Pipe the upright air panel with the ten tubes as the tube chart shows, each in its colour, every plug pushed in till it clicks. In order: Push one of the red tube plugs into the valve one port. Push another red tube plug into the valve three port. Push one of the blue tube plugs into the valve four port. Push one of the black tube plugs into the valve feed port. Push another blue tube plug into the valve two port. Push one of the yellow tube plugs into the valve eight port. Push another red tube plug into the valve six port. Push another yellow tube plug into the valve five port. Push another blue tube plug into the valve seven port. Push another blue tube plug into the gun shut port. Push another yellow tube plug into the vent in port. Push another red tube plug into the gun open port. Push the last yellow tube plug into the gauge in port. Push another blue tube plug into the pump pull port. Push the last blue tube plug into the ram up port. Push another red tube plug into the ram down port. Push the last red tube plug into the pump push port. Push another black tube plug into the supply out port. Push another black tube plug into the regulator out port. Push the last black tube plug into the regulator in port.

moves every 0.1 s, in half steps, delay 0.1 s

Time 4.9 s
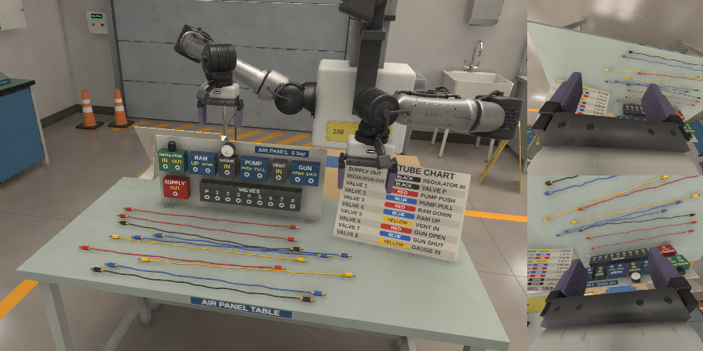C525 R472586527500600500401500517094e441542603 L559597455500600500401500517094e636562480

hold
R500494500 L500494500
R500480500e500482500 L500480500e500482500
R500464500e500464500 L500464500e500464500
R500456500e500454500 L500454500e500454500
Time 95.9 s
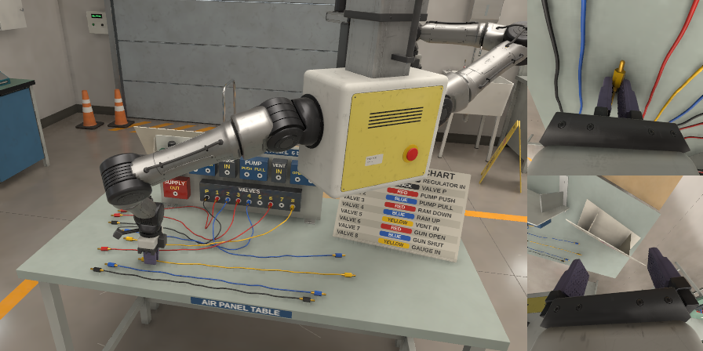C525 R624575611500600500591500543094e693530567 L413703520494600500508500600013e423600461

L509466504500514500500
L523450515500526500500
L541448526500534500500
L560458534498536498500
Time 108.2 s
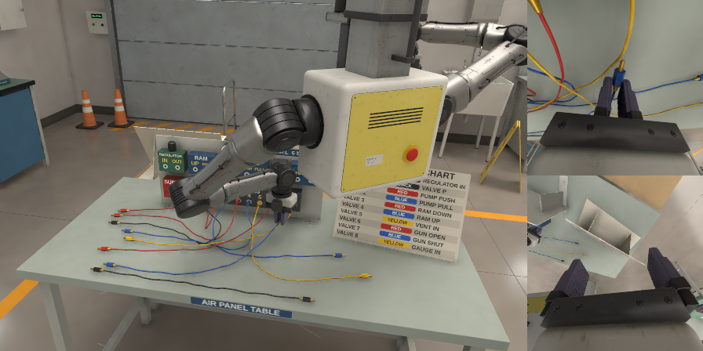C525 R624575611500600500591500543094e693530567 L520683557503600505590500457013e450636508

L495508567500468500500
L499510557500474500500
L503508544502480500500
L504506530502486500500
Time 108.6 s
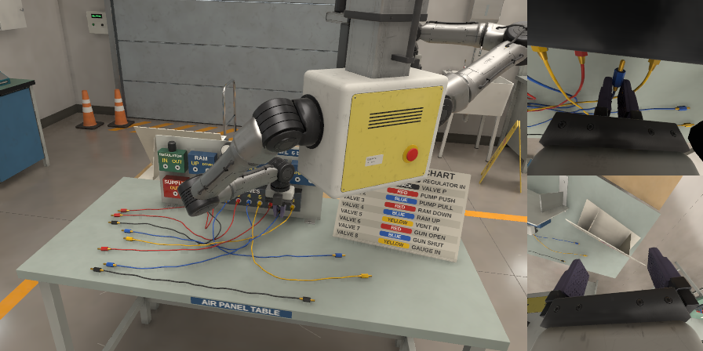C525 R624575611500600500591500543094e693530567 L519685571502600506598500478013e456637514

L501504513
L499502504500498500500
L500500500
hold
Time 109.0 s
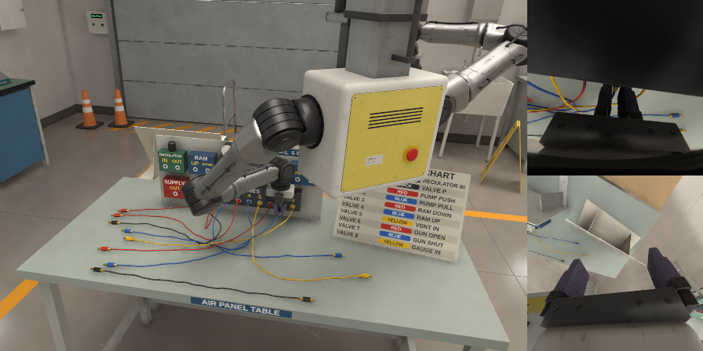C525 R624575611500600500591500543094e693530567 L519686574501600506599500483013e458638516

hold
hold
L500500502
L501500506
L502498511
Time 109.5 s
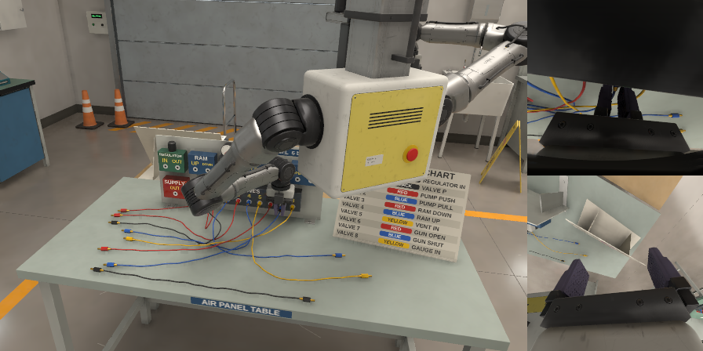C525 R624575611500600500591500543094e693530567 L519686574501600506599500483013e458638516

L501498513502500500500
L501498513506500499500
L504496511513500499500
L503494515517500498500
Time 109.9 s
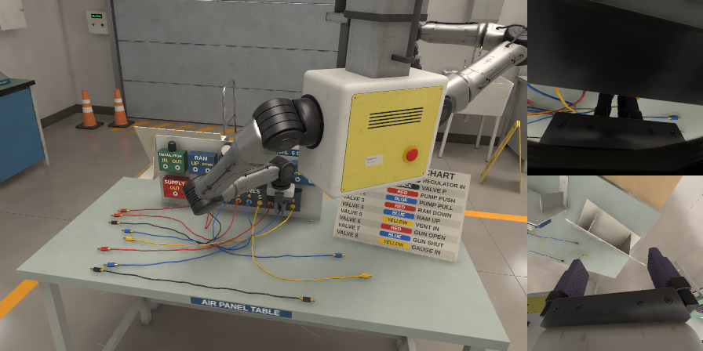C525 R624575611500600500590500543094e693530567 L520686576501600509599500483013e459638517

L504496519517500496500
L503496521517500496500
L503496523513500497500
L505494526511500498500
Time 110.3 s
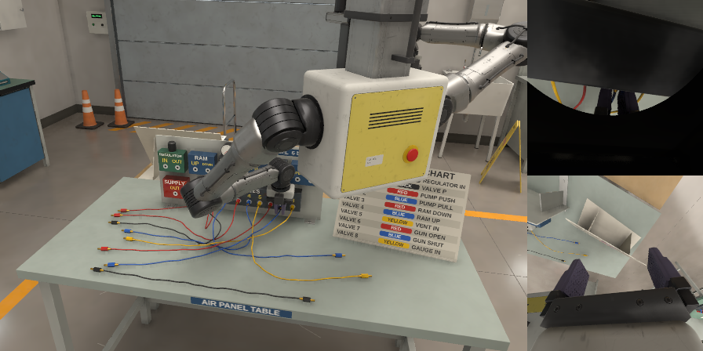C525 R624575611500600500590500543094e693530567 L520686577503598518599500483013e458639515

L506494528
L506494530
L505494526506500499500
hold
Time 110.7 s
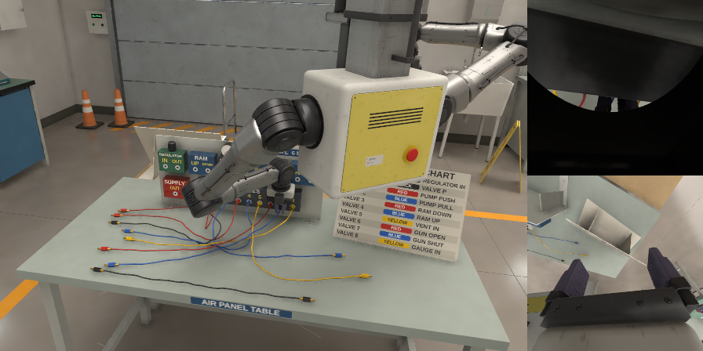C525 R624575611500600500590500543094e693530567 L520686579503598520599500483013e458639516

hold
L503494513502500498500
L502494509498502500513e496492507
L503494507
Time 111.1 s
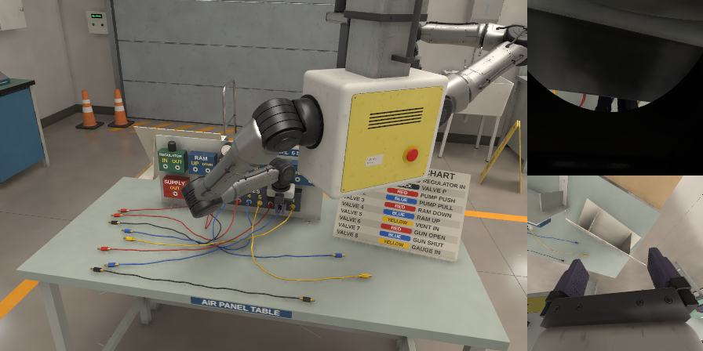C525 R624575611500600500591500543094e693530567 L520686579503598519599500483013e458638516

hold
hold
L503494507500500500500
hold
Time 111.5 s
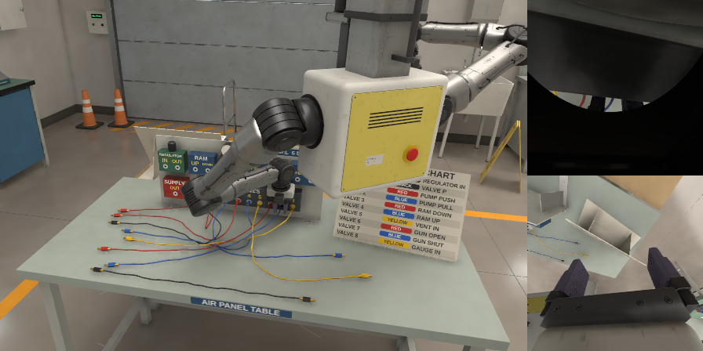C525 R624575611500600500591500543094e693530567 L520686579504598520599500483026e458638516

L499494504
L496490491498494500500
L488484473498484502500
L472482451496474501500
L456476439498466502500
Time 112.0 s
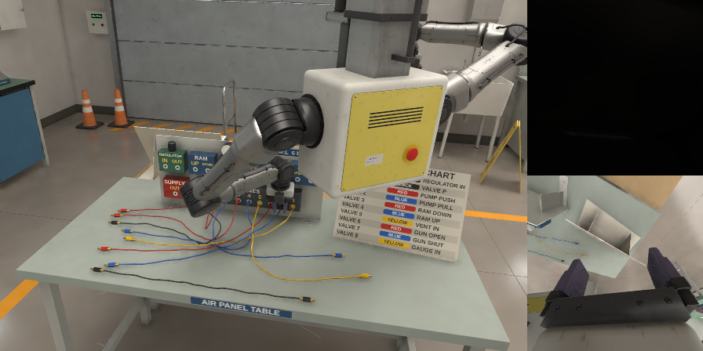C525 R624575612500600500591500543094e693530567 L519684577503598520599500489026e457638514

L438472439498462502500
L424472444498462500500
L413478448496462499500e446470430
L407484450496462499500e446464429
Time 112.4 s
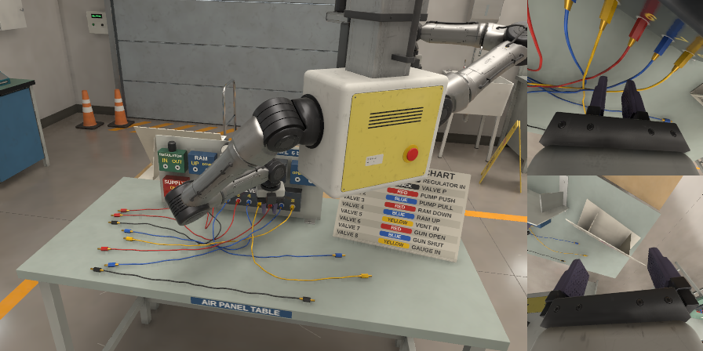C525 R624575611500600500591500543094e693530567 L504677563497598518598500519026e445635496

L404490454498462500500e451462426
L403496456498462500500e455458424
L403502458498462500500e461456428
L403506458498462500500e466452431
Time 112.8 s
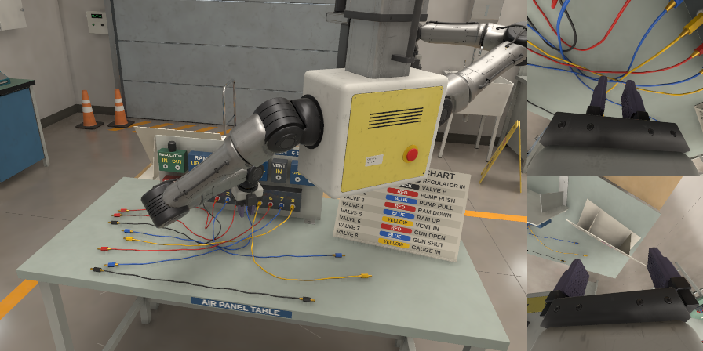C525 R624575611500600500591500543094e693530567 L483675553493599515589500546026e435626480

L401508457498462500500
L400510459498462500500
L399512459498462500500
L399510459498462500500
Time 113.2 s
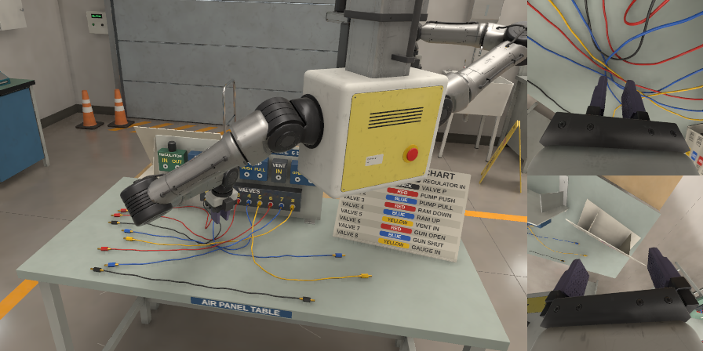C525 R624575611500600500591500543094e693530567 L464677545490599511574500567026e430617469

L399510459498462500500
L399512459498462500500
L400514459498464498500
L400512459500464498500
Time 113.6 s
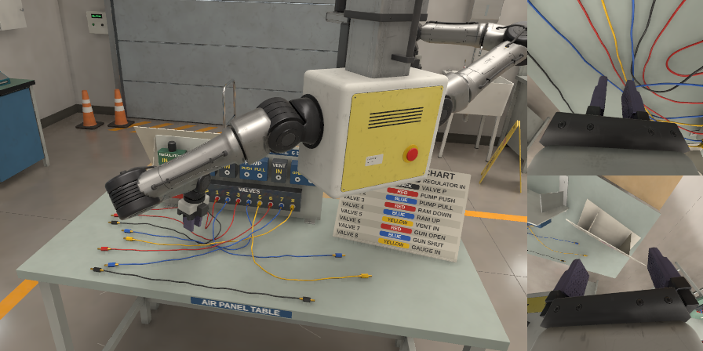C525 R624575611500600500591500543094e693530567 L439680535488599506549501587026e426604457

L399512459500464500500
L399512459498464500500
L400512459498464498500
L400512459500466498500
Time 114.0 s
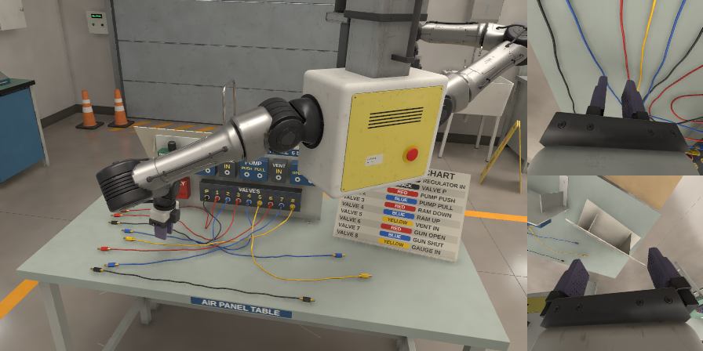C525 R624575611500600500591500543094e693530567 L420683527488599503527501596026e425599453

L402512460500468500500
L408512463500468500500
L421512468500472500500e496498507
L434510473500478500500
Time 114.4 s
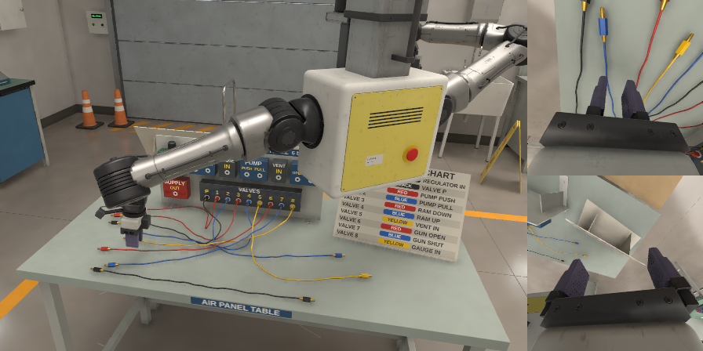C525 R624575611500600500591500543094e693530567 L399685519489599500501501600026e425597452

L449506478500482500500
L464504486500488500500
L481502494500494500500
hold
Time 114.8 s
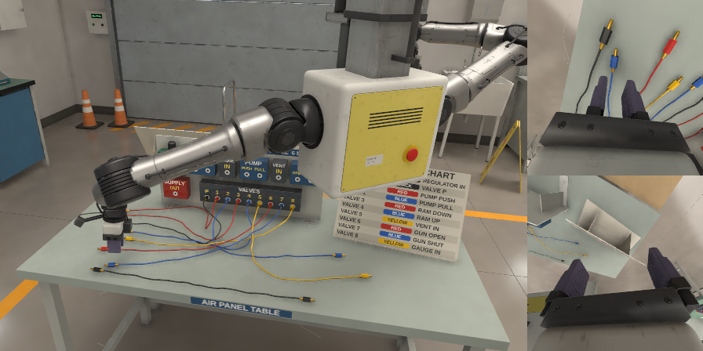C525 R624575611500600500591500543094e693530567 L387687514490599498488500599026e424597454

hold
hold
L502512498
L503528497
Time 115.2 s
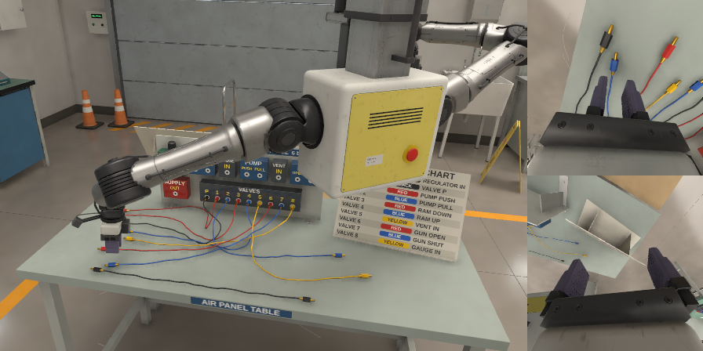C525 R624575611500600500591500543094e693530567 L387688514490599498487500599026e425598454

L505544497
L505552497
L503548497
L500540498
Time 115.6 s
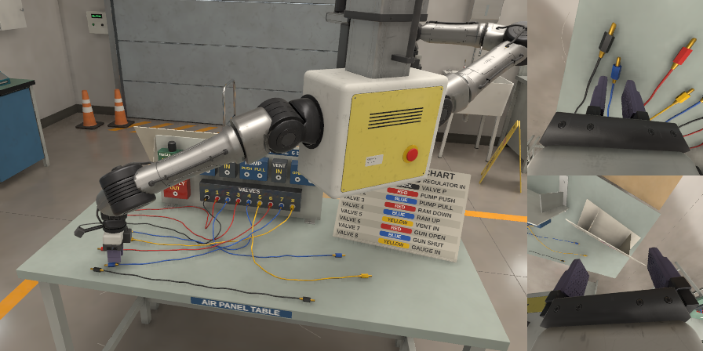C525 R624575611500600500591500543094e693530567 L387697513490600498487500599026e426603456

L500528500
L500518500
L500512500
L500508500
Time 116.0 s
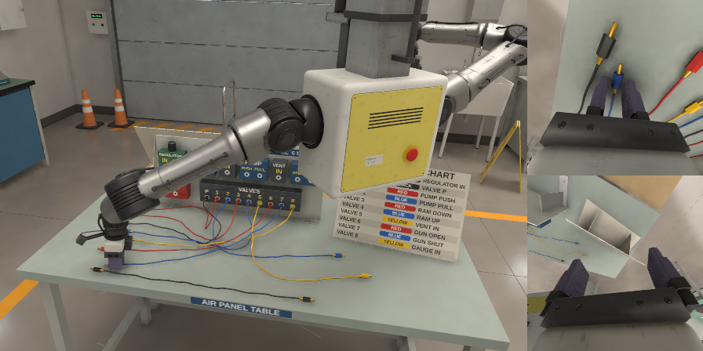C525 R624575611500600500591500543094e693530567 L387702513490599498487500599026e427608458

hold
L500504500500498502500
L500504500500498502474
hold
hold
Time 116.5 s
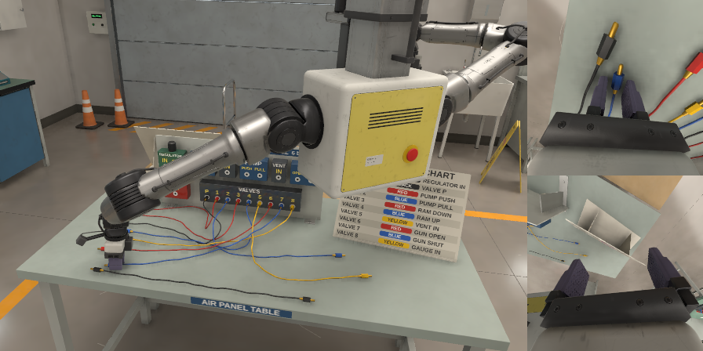C525 R624575611500600500591500543094e693530567 L387703513490599498486500599026e427608458

hold
hold
hold
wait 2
L504486499500506500500
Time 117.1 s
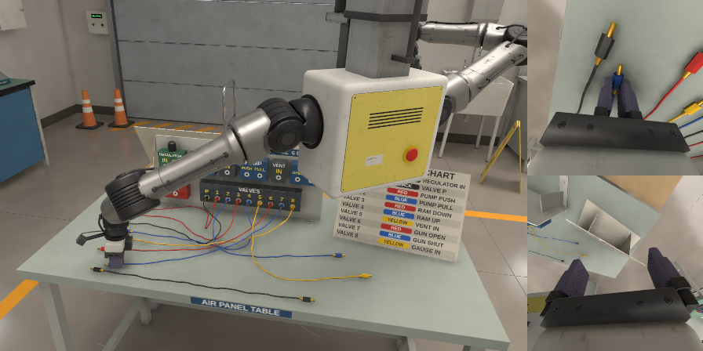C525 R624575611500600500591500543094e693530567 L387703513490599499486500599013e427608458

L514466503500512500500
L532448511500518500500
L557444521500526500500
L580452526500532500500
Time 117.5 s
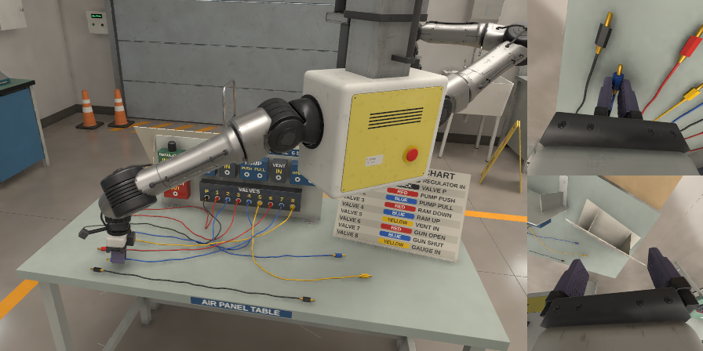C525 R624575611500600500590500543094e693530567 L392694515489599500497500600013e425600454

L594460529500532498500
L600466531500532498500
L601470533498532500500
L603474533498532500500
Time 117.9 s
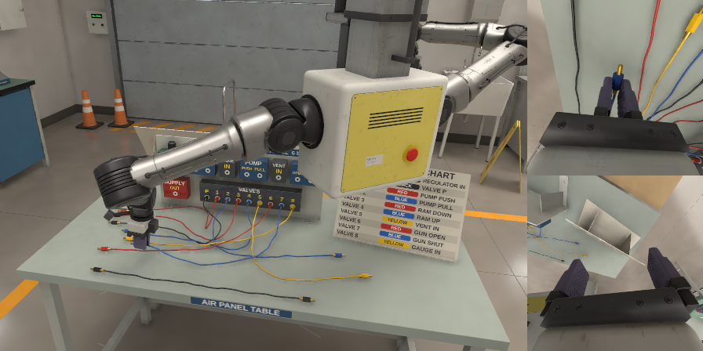C525 R624575611500600500591500543094e693530567 L410687520489599502518500598013e425596451

L603476535500532498500
L603476533500534498500
L604476531500534500500
L604476531500532500500
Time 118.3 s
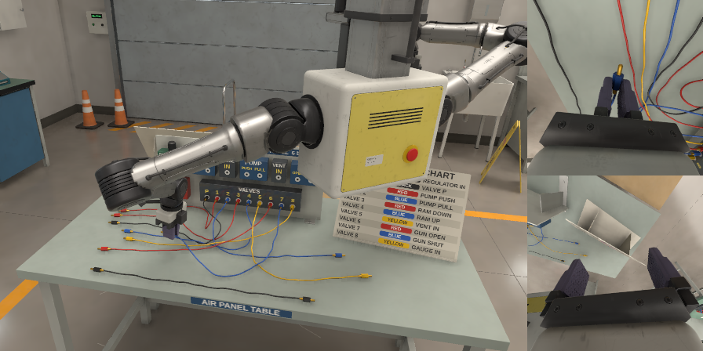C525 R624575611500600500591500543094e693530567 L435680528490599505545500589013e425601454

L601476533500532498500e505536532
L601476533500534498500
L601476533500534500500
L604476531498532500500
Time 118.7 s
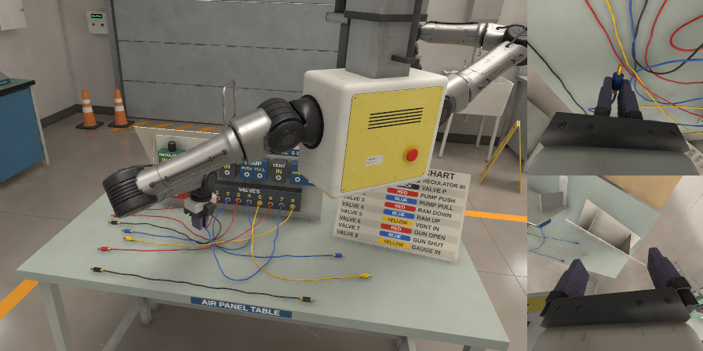C525 R624575611500600500591500543094e693530567 L455675534492599507563500578013e427607459

L603476533498532500500
L601476533500534500500
L602476531500534500500
L604476531500532500500
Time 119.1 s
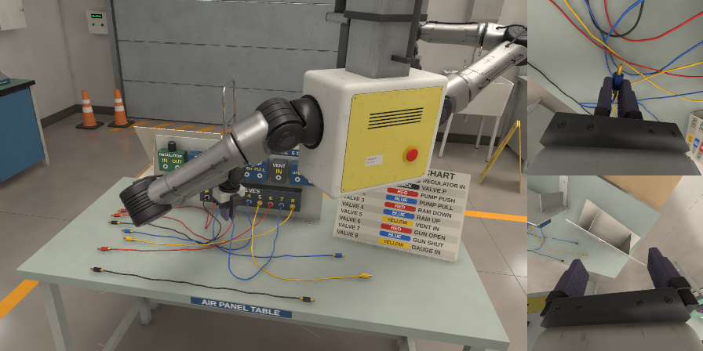C525 R624575611500600500591500543094e693530567 L477670541493599508581501559013e432620472

L603476533500532498500e542550589
L603476533500532498500e546544594
L601476533500534500500e554540596
L604476531500534500500e552524606
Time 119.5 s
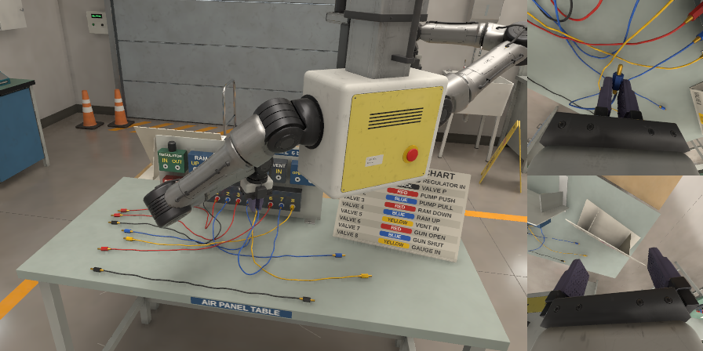C525 R624575611500600500591500543094e693530567 L499665548496599510593500538013e441632490

L603476533498532500500e542496622
L601476535498532500500e538472633
L600478537500532498500e541454636
L596480540500532498500e544442631
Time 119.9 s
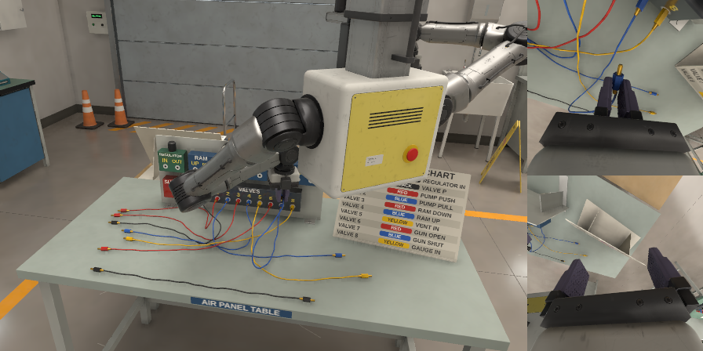C525 R624575611500600500591500543094e693530567 L522660555498599510599501514013e451632516

L586484544498530498500e551448610
L568492546498526498500e550466577
L550498544500520498500
L531502538500514498500
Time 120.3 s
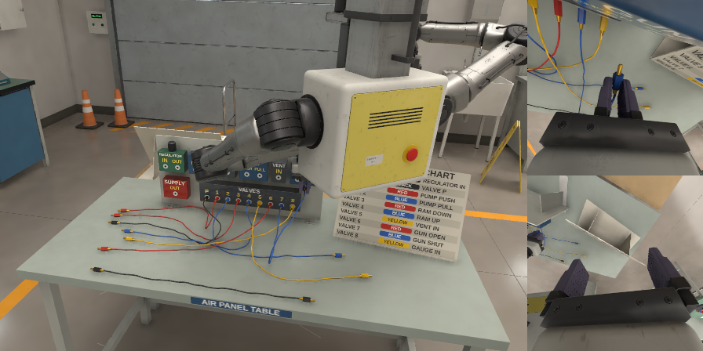C525 R624575611500600500591500543094e693530567 L540656564500599510600500491013e462622540

L516504528500510500500
L505502515
hold
hold
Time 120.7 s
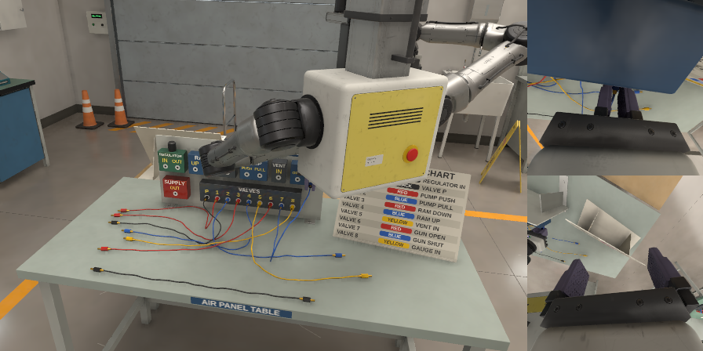C525 R624575611500600500591500543094e693530567 L545657570501599510599500483013e466621544

hold
hold
hold
hold
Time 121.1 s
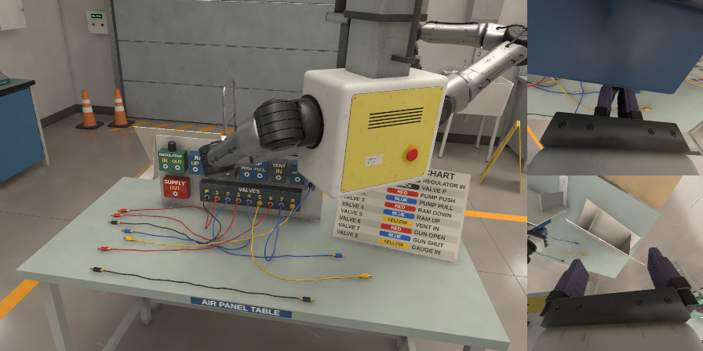C525 R624575611500600500591500543094e693530567 L545657571501599510599500483013e466621544

hold
L500500502
L501500504
L500498508500502498500
L502496511
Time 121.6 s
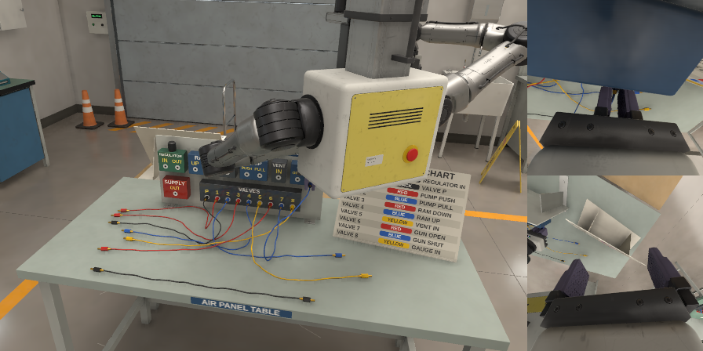C525 R624575611500600500591500543094e693530567 L545657571501599510599500483013e466621544

L502498511
L502498511
L502498511
L501496513
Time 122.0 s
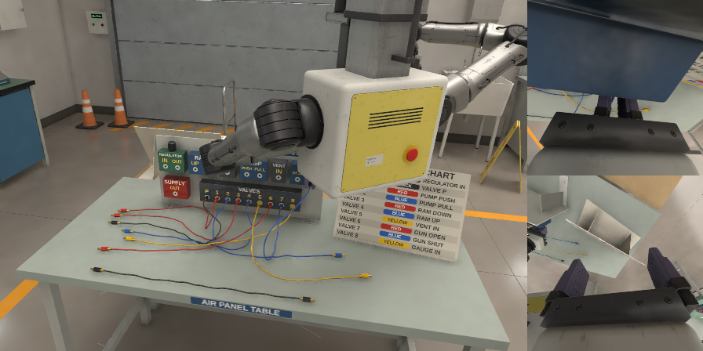C525 R624575611500600500591500543094e693530567 L545657573502599510598500482013e466620545

L501496515
L502496517504498499500
L502494517
L501494521
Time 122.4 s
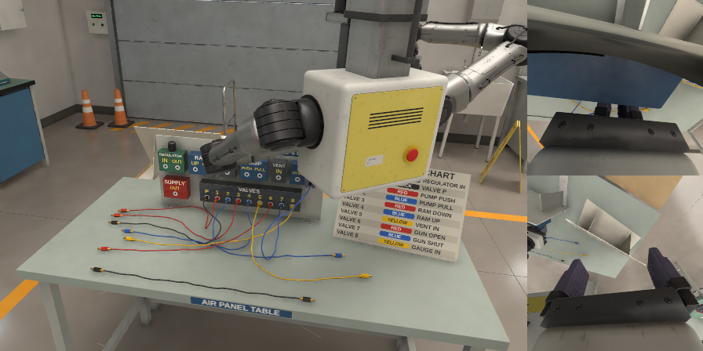C525 R624575611500600500591500543094e693530567 L545656574502600509598500483013e467620546

L503494525506500499500
L504496528508500500500
L503496523
hold
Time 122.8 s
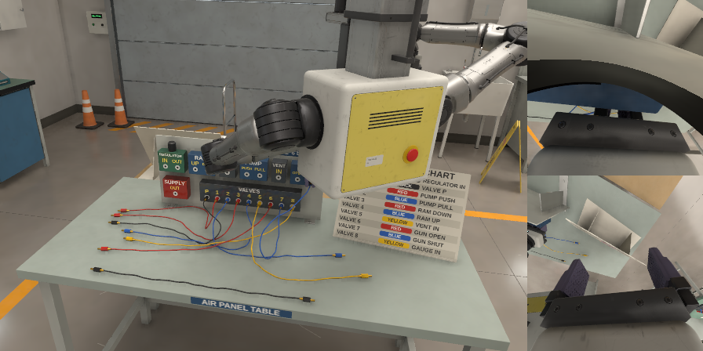C525 R624575611500600500590500543094e693530567 L546656576502599510598500483013e468619546

hold
hold
hold
hold
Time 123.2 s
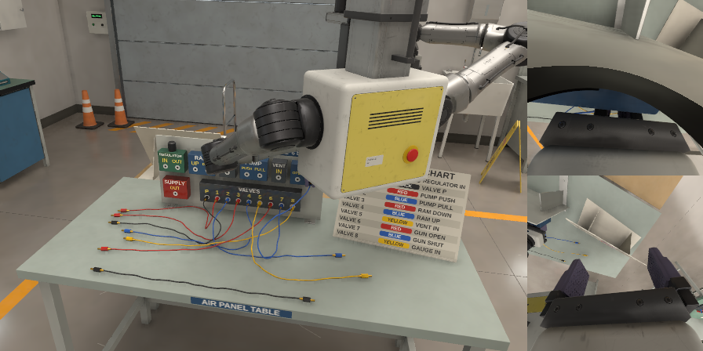C525 R624575611500600500590500543094e693530567 L546657576502599510598500483013e468619546

hold
hold
hold
hold
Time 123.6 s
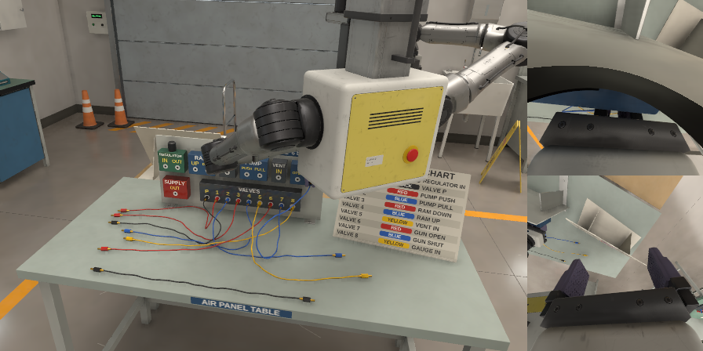C525 R624575611500600500591500543094e693530567 L546657576502599510598500483013e468619547

hold
hold
L501496513502498498500
L500496508500498500513
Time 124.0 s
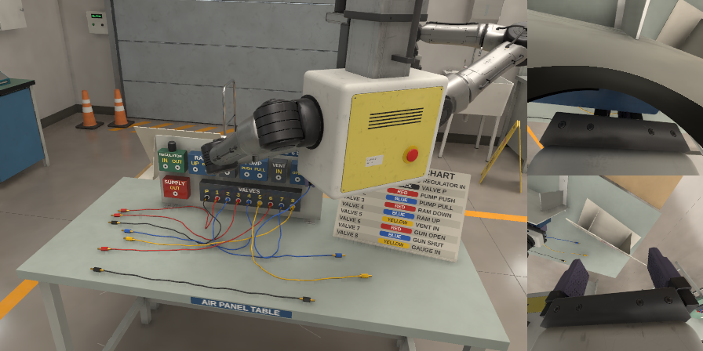C525 R624575611500600500591500543094e693530567 L546657576502599510598500483013e468619547

L501498506
L501498506
hold
hold
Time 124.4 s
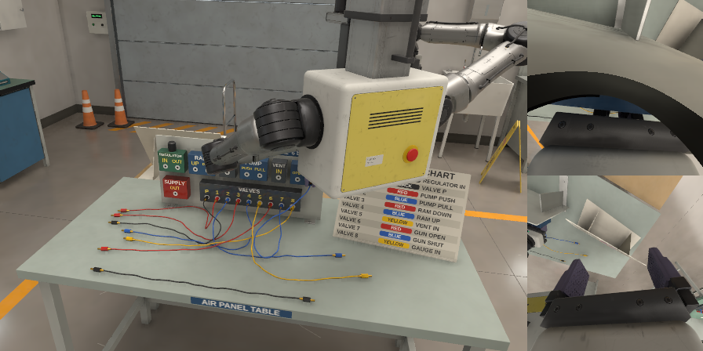C525 R624575611500600500591500543094e693530567 L546656577502600510599500483019e468620546

hold
L499500496
L497494485500504500500
L498486471500510500500
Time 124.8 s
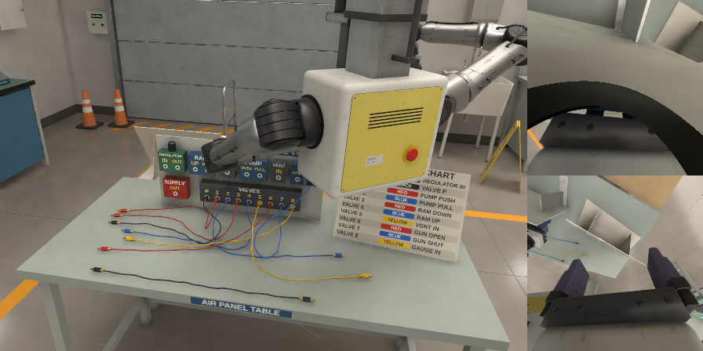C525 R624575611500600500591500543094e693530567 L546656577502599510599500483026e468620546

L501466459500518500500
L507450452498526500500
L518448457500534500500e501464525
L531462464500536500500e510448539
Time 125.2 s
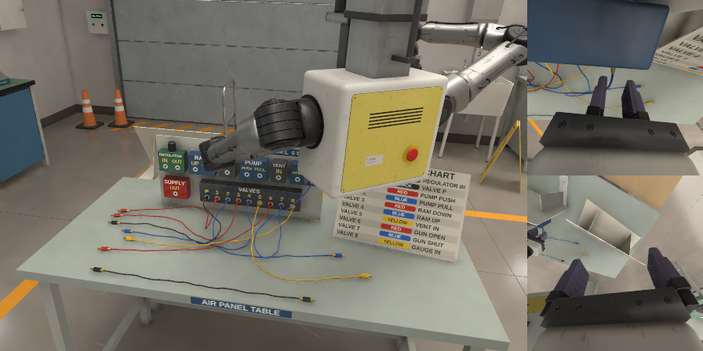C525 R624575611500600500591500543094e693530567 L546649569503599510596500471026e466617547

L537496461500536500500e522470530
L541528454498536500500e528504512
L538550449498538500500
L534560450500538500500
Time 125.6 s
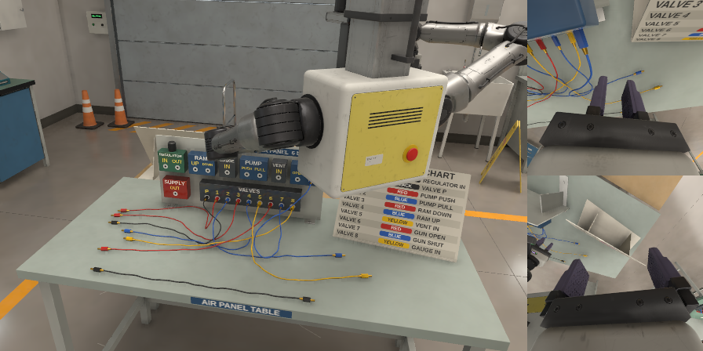C525 R624575611500600500590500543094e693530567 L554648560506599509584500446026e470612552

L531562452500536500500
L531560452500536500500
L530562449500536500500
L531564443500536498500e528540486
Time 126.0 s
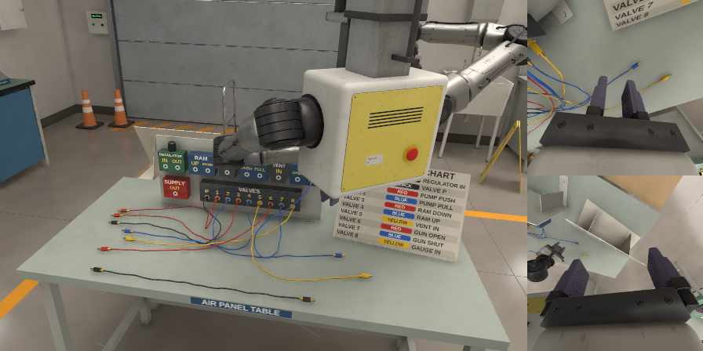C525 R624575611500600500591500543094e693530567 L561661549508599507566500425026e476618551

L533564436500536500500e533546481
L537562428500536500500e540544484
L540556421500536500500e548538488
L541548417498536500500e552534489
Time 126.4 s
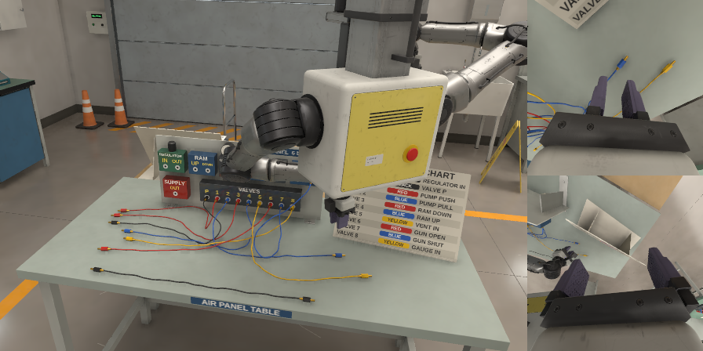C525 R624575611500600500591500543094e693530567 L568675535509599505543500410026e483627548

L539538417498534500500e554530489
L536532420500530500500e556528490
L532524431500526500500
L527518443500522500500
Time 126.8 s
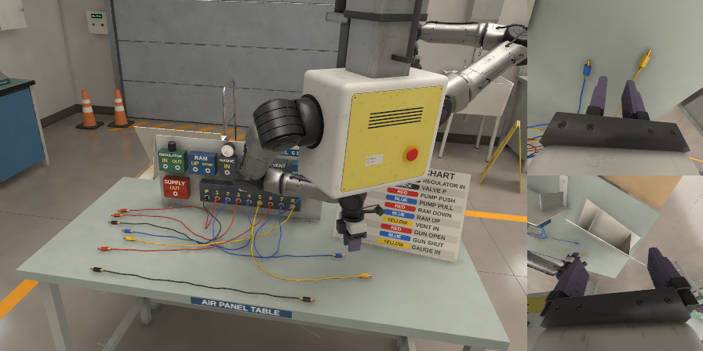C525 R624575611500600500591500543094e693530567 L576684517510599502519500402026e495634545

L518512457500518500500e527524479
L513506468500512500500e515522481
L506504483498506500500
hold
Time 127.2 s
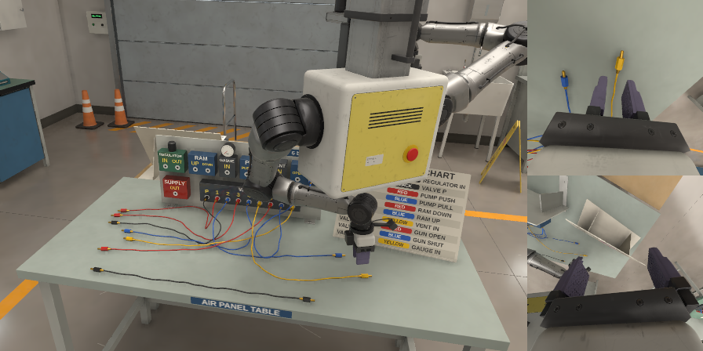C525 R624575611500600500591500543094e693530567 L581687506510599500505500400026e502640542

hold
hold
L500512498502500500500e494514482
L500526498e487528464
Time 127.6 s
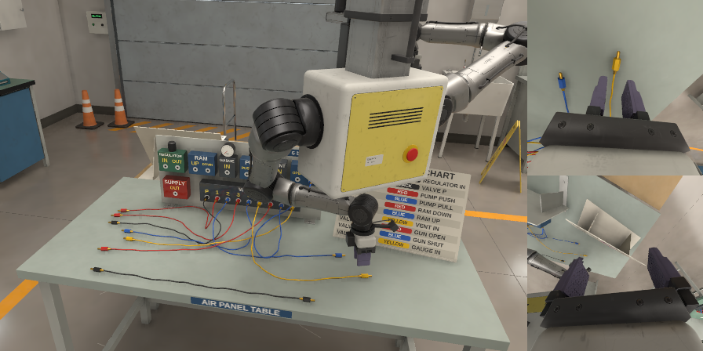C525 R624575611500600500591500543094e693530567 L581687507511599500504500400026e502641540

L500542498e487526466
L500550500e493516478
L500548502e497510487
L500538500500498500500e498508489
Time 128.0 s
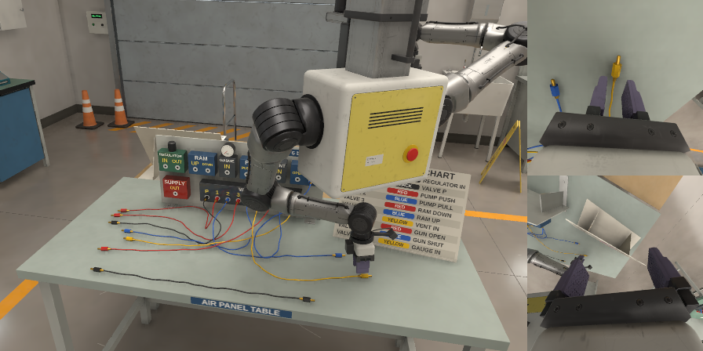C525 R624575611500600500591500543094e693530567 L581695506510599501504500400026e500644535

L500528498
L500518500
L500512500
L500508500
